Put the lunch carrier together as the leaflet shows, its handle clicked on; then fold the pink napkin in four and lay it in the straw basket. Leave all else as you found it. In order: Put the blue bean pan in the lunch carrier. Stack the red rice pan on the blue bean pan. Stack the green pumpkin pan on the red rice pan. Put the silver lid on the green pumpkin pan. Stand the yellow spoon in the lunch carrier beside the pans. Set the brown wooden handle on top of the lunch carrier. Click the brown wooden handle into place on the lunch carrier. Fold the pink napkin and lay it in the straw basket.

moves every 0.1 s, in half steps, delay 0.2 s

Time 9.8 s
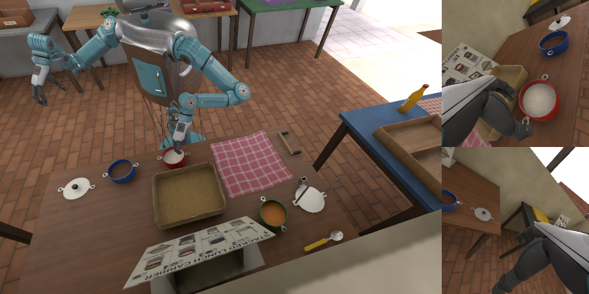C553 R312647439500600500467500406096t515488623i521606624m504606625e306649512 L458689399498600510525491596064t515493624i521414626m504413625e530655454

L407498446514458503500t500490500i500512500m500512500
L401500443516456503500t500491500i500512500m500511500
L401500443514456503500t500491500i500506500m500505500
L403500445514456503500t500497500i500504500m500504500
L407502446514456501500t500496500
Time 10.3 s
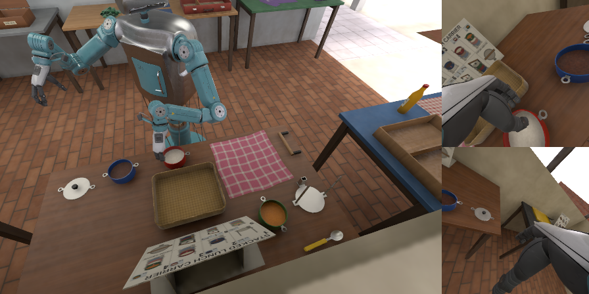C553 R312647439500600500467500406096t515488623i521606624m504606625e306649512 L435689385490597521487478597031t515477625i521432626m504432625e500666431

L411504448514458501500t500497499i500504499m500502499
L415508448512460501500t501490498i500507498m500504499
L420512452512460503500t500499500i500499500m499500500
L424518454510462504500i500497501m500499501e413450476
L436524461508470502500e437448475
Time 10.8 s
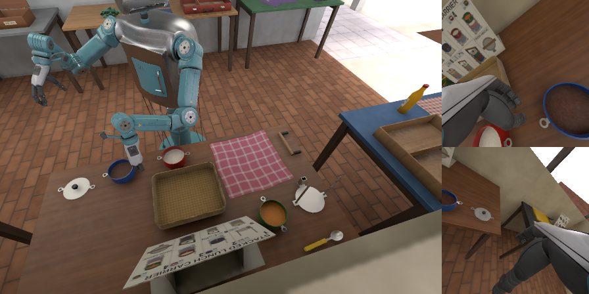C553 R312647439500600500467500406096t515488623i521606624m504606625e306649512 L411690372480594529452465580017t516469623i521438624m504436625e466663420

L457528472506478502500i500499500e459458480
L477522483504486502500e480476491
L492510492500494502500e494490498
hold
hold
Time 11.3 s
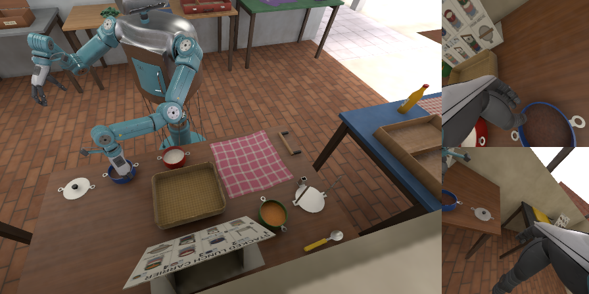C553 R312647439500600500467500406096t515488623i521606624m504606625e306649512 L398695364473591530436459566022t515472624i521434625m504434626e450651415

hold
hold
L500518500
L502536502500502502500e510506498
L500548502e510506500
L502548500
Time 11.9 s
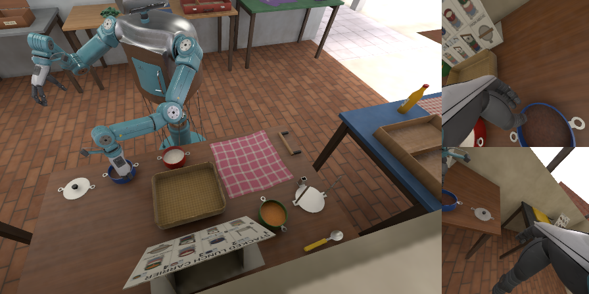C553 R312647439500600500467500406096t515488623i521606624m504606625e306649512 L398696364472591529436460566022t515472624i521434625m504434626e450651416

L500538500
L500526500
L500514500
hold
hold
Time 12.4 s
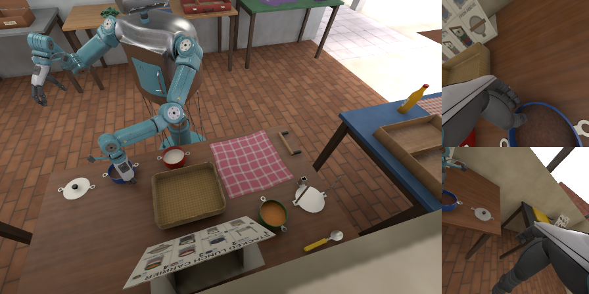C553 R312647439500600500467500406096t515488623i521606624m504606625e306649512 L398707364472591530437459566022t515472624i521434625m504434626e451653416

hold
Lt500495500i500505500m500506500
hold
Lt500495500i500505500m500506499
Lt500496500i500505500m500506499
Lt500496500i500505500m500505500
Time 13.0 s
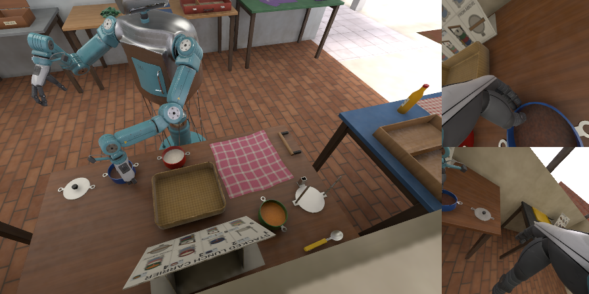C553 R312647439500600500467500406096t515488623i521606624m504606625e306649512 L398707364472591529437459566015t515468624i521438625m504439626e451653417

Lt500496500i500505500m500505500
Lt500495500i500506500m500505500
Lt500495500i500506500m500505500
Lt500498499i500502499m500500499
Lt500492497i499504498m500501499
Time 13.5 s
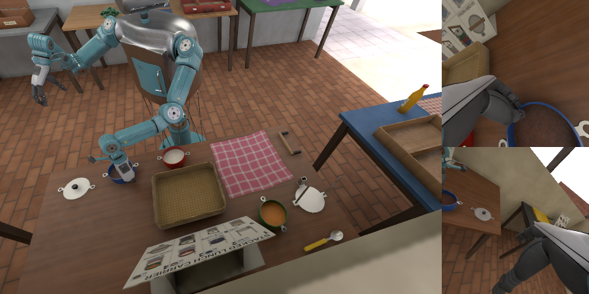C553 R312647439500600500467500406096t515488623i521606624m504606625e306649512 L398707364472591529437459566002t516463625i521445626m504446625e451653417

Lt501486494i499507496m500502498
Lt501486494i499509496m500503498
Lt501486495m500504498
hold
hold
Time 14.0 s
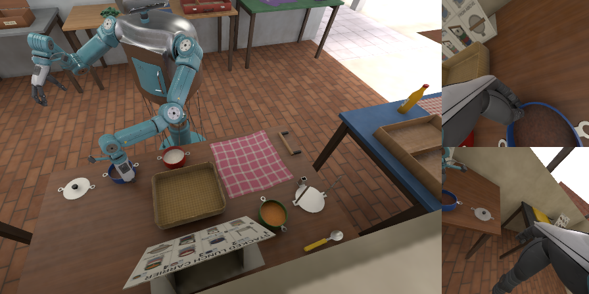C553 R312648439500600500467500406096t515488623i521606624m504606625e306649512 L398708364472591529437459566000t516461624i521447625m504447624e451653417

L500480500
L500458500
L498432498
L500414498
L500408498
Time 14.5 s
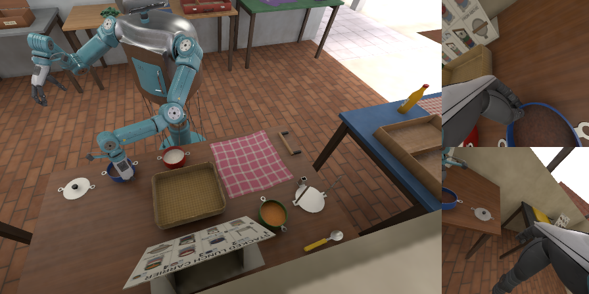C553 R312648439500600500467500406096t515488623i521606624m504606625e306649512 L398702365472591529437460567000t515461624i521447625m504447625e451653416

L502416500
L500434500
L500454500
L500476500
hold
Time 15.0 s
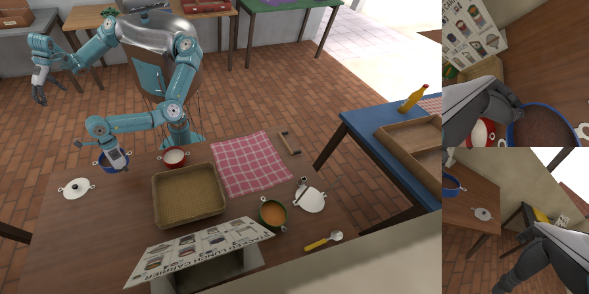C553 R312647439500600500467500406096t515488623i521606624m504606625e306649512 L398682364472591529437460567000t515461624i521447625m504447625e451646412

hold
hold
Lm501506498 B501503501
B503510505
B506520510
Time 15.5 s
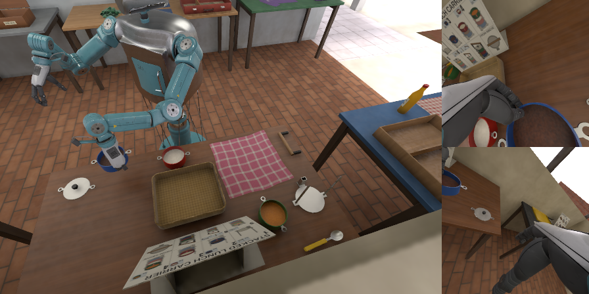C553 R312648439500600500467500406096t515488623i521606624m504606625e306649512 L398680364472591529437460567000t515461624i521447625m504447625e451645412

L504500498 B510530514
B513540518
B515548522
L502500498502500502500 B516554525
B517558527
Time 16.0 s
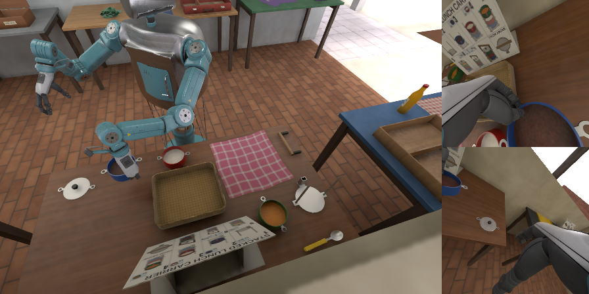C553 R327648422500600500472500404096t515488623i521606624m504606625e316649497 L417680351471592528434460563000t516461624i521447625m505448625e465645403

B518561529
B518562529
B518560528
B517557527
B516553525
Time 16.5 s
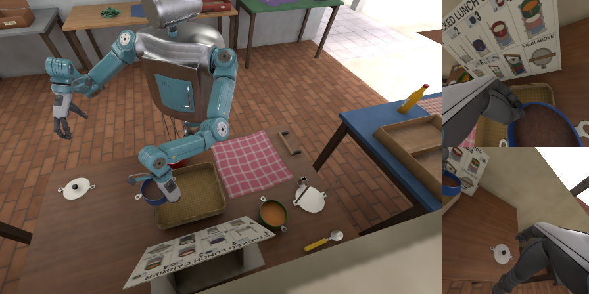C553 R364648387500600501483500402096t515488623i521606624m504606625e343649462 L461680326467591525428459555000t516461624i521447625m505448625e501645384

B514546522
B512538518
Lt500487495m500506496 B509529514
B506519509
L498496502 B503509504
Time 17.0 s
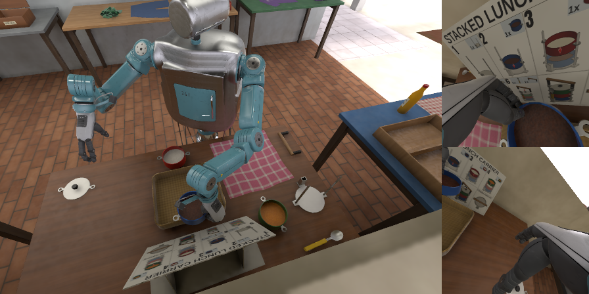C553 R395647362500600501491501400096t515488623i521606624m504606625e369649433 L497680311465591522423459549000t516461624i521447625m504448625e534645370

hold
hold
hold
hold
L504474500
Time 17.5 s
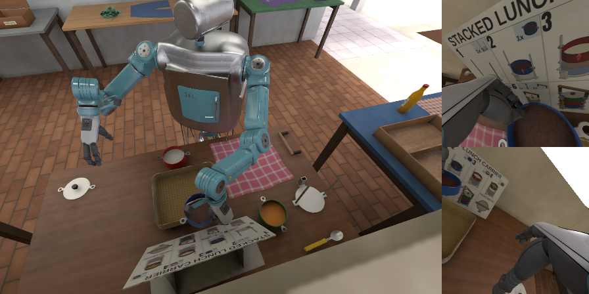C553 R399648360500600500492500400096t515488623i521606624m504606625e375649428 L501680309465591521423459548000t515461624i521447625m504447625e540645368

L508448502e519468485
L522424503500502502500i500507498e557438473
L544414506500504502500e583420472
L569420511502506502500e593426483
L585434516502508500500e598440499
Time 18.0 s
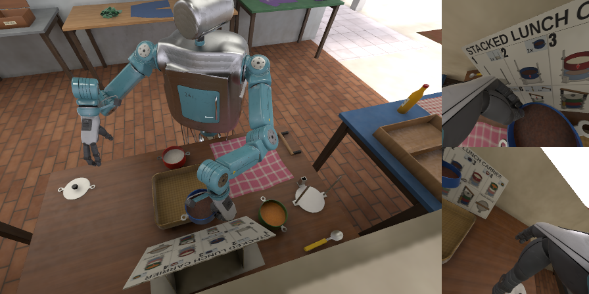C553 R399648359500600500492500400096t515488623i521606624m504606625e375649429 L505668309465591521423459549000t515461624i521447625m504448624e545639365

L597452519502510500500e605448513
L605464519502512502500e607450523
L609476519502510502500e606454535
L609486519502510502500e598458541
L609492519502510502500e588472548
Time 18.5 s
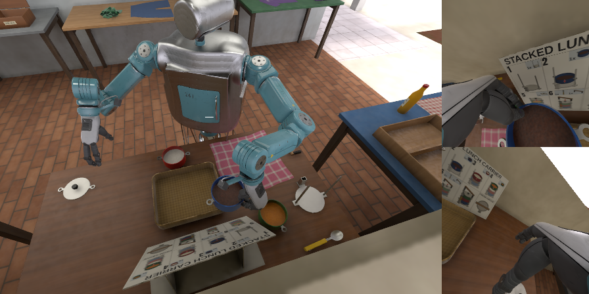C553 R399648359500600500492500400096t515488623i521606624m504606625e375649429 L529655314467591524427459555000t515461624i521447625m504448624e572623366

L609496519502510500500e577486550
L609498519500510500500
L607498519500512500500
L609498519502510500500
L607498519502510500500
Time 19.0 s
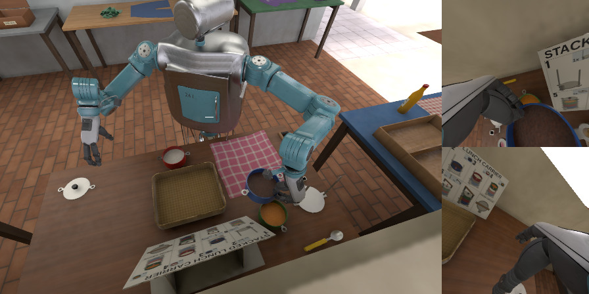C553 R399647359500600500492500400096t515488623i521606624m504606625e375649428 L558654319470591527433459562000t515461624i521447625m504447624e595617379

L607498519500510500500
L605498519500510500500
L605500519502510500500
L601500517502510502500
L597504517500510502500
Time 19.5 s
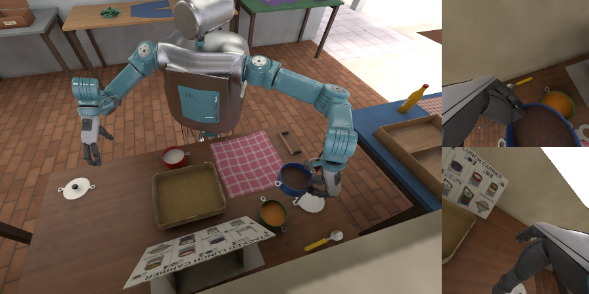C553 R399647359500600500492500400096t515488623i521606624m504606625e375649428 L587654324473591530439459568000t515461624i521447625m504447624e608615393

L595504517500508500500
L591508518500508500500
L583512514500508500500
L563516511500506500500
L542518508502504500500
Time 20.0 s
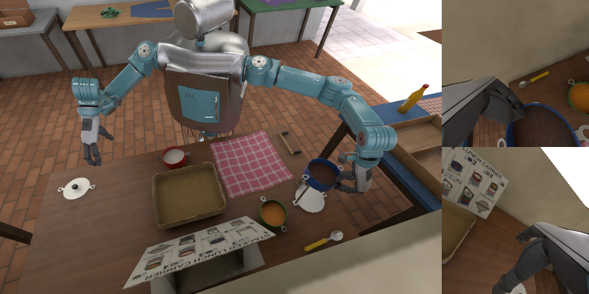C553 R399647359500600500492500400096t515488623i521606624m504606625e375649428 L612656329475591532445459573000t515461624i521447625m504447624e613613403

L520512505
L506504502
hold
hold
L500498500500500500500
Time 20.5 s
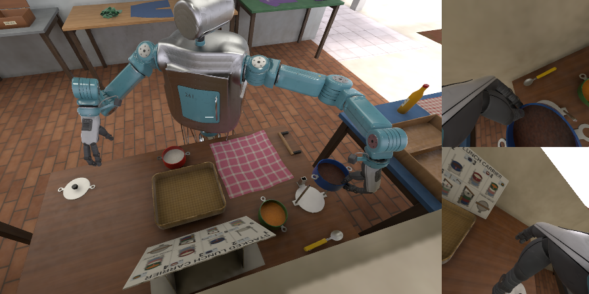C553 R399648359500600500492500400096t515488623i521606624m504606625e375649428 L620659330476591533447459574000t515461624i521447625m504447624e614612405

L500500500
L500512498500496500500
L502526496500492500500
L502536496500492500500
L500542500
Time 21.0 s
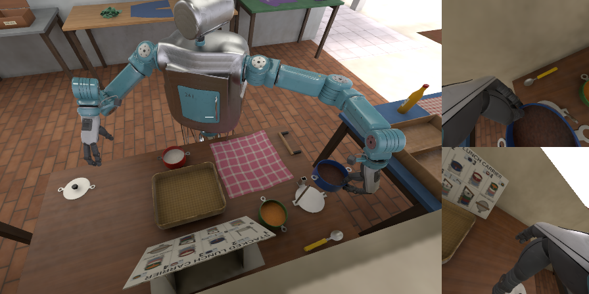C553 R399647359500600500492500400096t515488623i521606624m504606625e375649428 L620661330476591532445460573000t515461624i521447625m504447624e614613405

L500538500
L500532500
L500518500
hold
hold
